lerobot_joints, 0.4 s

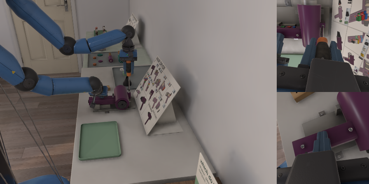R joints -41 27 47 44 -50 -70, 454 272 88, 1 72 -70, 100 -1 0, 0. L joints 14 32 74 0 -106 78, 605 344 212, 1 0 -100, 100 3 1, 30. Torso joints 843. Base. Camera 711 -944 802, -3 87 -49, 100 4 1
{"right_j1.pos": -41.4, "right_j2.pos": 27.3, "right_j3.pos": 47.5, "right_j4.pos": 44.3, "right_j5.pos": -49.6, "right_j6.pos": -69.9, "right_grip.pos": 0, "left_j1.pos": 13.8, "left_j2.pos": 32.2, "left_j3.pos": 74.4, "left_j4.pos": 0.0, "left_j5.pos": -106.2, "left_j6.pos": 77.7, "left_grip.pos": 32, "t1.pos": 843.0, "forward.pos": 0.0, "left.pos": 0.0, "turn_left.pos": 0.0}

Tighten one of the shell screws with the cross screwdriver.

{"right_j1.pos": -41.5, "right_j2.pos": 27.9, "right_j3.pos": 45.5, "right_j4.pos": 44.2, "right_j5.pos": -49.1, "right_j6.pos": -70.3, "right_grip.pos": 0, "left_j1.pos": 13.7, "left_j2.pos": 32.6, "left_j3.pos": 72.8, "left_j4.pos": -0.3, "left_j5.pos": -105.4, "left_j6.pos": 119.7, "left_grip.pos": 0, "t1.pos": 842.6, "forward.pos": 0.1, "left.pos": -0.1, "turn_left.pos": 0.0}
